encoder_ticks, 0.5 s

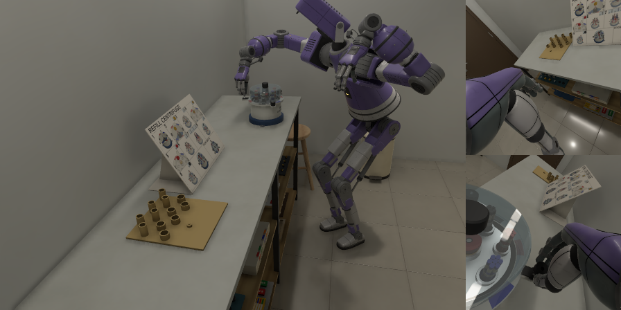R joints -29 108 57 106 110 -49 -21, 510 -276 156, 0 0 -100, 69 72 0, 18, tips 15 30 124, 24 63 125, 6 63 125, -10 43 55. L joints 139 97 -58 129 90 -109 49, 330 400 340, 0 0 -100, -92 -39 0, 96, tips 15 12 123, 21 -106 124, 4 -106 125, -13 -107 122. Torso joints 369. Base. Camera 1119 1519 731, -25 -86 -45, -95 31 -7
1723,3274,2693,3252,3302,1494,1808,18,15,30,124,24,63,125,6,63,125,-10,43,55,3635,3153,1390,3516,3073,813,2609,96,15,12,123,21,-106,124,4,-106,125,-13,-107,122,369,0,0,2048

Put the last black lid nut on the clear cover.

1707,3274,2683,3253,3295,1517,1802,3,17,46,119,23,55,123,6,56,122,-10,43,56,3635,3153,1390,3516,3073,813,2609,96,15,12,123,21,-106,124,4,-106,125,-13,-107,122,369,0,0,2048
